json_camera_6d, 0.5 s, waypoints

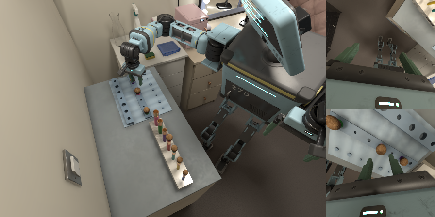R -151 -152 967, 2 58 82, -91 -32 25, 43. L 367 106 503, 1 57 82, -73 -56 40, 110. Base. Camera 818, -1 -58 -82
{"right": {"position": [-0.151, -0.152, 0.967], "rotation": [-0.408, 0.751, -0.520, -0.913, -0.321, 0.252], "gripper": 0.043}, "left": {"position": [0.367, 0.106, 0.503], "rotation": [-0.688, 0.599, -0.410, -0.726, -0.558, 0.403], "gripper": 0.110}, "base": [0.000, 0.000, 0.000]}

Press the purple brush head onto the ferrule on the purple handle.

{"right": {"position": [-0.196, -0.210, 1.050], "rotation": [-0.408, 0.751, -0.519, -0.913, -0.324, 0.250], "gripper": 0.043}, "left": {"position": [0.366, 0.106, 0.503], "rotation": [-0.688, 0.599, -0.410, -0.726, -0.557, 0.404], "gripper": 0.110}, "base": [0.000, 0.000, 0.000]}
